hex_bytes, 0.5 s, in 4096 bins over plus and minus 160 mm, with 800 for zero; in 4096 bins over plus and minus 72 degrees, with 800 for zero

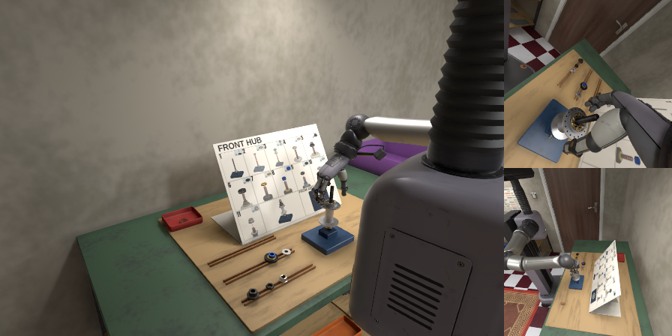R 218 397 784, 9 100 3, -91 9 -41, 67, tips 13 -1 105, 20 79 105, 5 79 105, -9 34 55. Base. Camera 549, 0 37 93, 100 1 0

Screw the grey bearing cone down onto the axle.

83E84B55A8017A63F29C58008F4801801722801800722802800800800800800800
